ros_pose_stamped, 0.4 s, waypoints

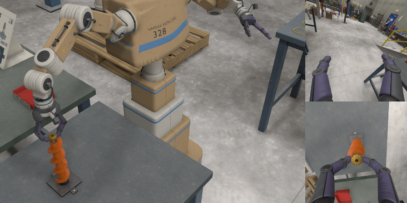R 190 -751 263, 0 1 -100, -22 -97 -1, 24, tips 0 -19 145, 0 22 146. L 421 294 298, 86 -42 -29, -31 -88 36, 126, tips 0 75 146, 0 -74 147. Base. Camera 1057 -1205 1162, -51 58 -63, 75 66 -1
right_pose: {position: {x: 0.1896, y: -0.7512, z: 0.2631}, orientation: {x: -0.994, y: 0.113, z: -0.001, w: 0.004}}
right_gripper: {position: 0.0242}
right_thumb: {thumb_x: 0.0000, thumb_y: -0.0191, thumb_z: 0.1453}
right_index: {index_x: 0.0000, index_y: 0.0218, index_z: 0.1460}
left_pose: {position: {x: 0.4212, y: 0.2942, z: 0.2984}, orientation: {x: 0.803, y: -0.030, z: 0.543, w: 0.244}}
left_gripper: {position: 0.1261}
left_thumb: {thumb_x: 0.0000, thumb_y: 0.0746, thumb_z: 0.1460}
left_index: {index_x: 0.0000, index_y: -0.0741, index_z: 0.1465}
base: {forward: 0.0000, left: 0.0000, turn_left: 0.000}

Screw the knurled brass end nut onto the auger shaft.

right_pose: {position: {x: 0.1892, y: -0.7513, z: 0.2569}, orientation: {x: -0.994, y: 0.113, z: -0.001, w: 0.003}}
right_gripper: {position: 0.0095}
right_thumb: {thumb_x: 0.0000, thumb_y: 0.0052, thumb_z: 0.1346}
right_index: {index_x: 0.0000, index_y: -0.0131, index_z: 0.1292}
left_pose: {position: {x: 0.4213, y: 0.2943, z: 0.2984}, orientation: {x: 0.803, y: -0.030, z: 0.543, w: 0.244}}
base: {forward: -0.0001, left: -0.0001, turn_left: 0.000}
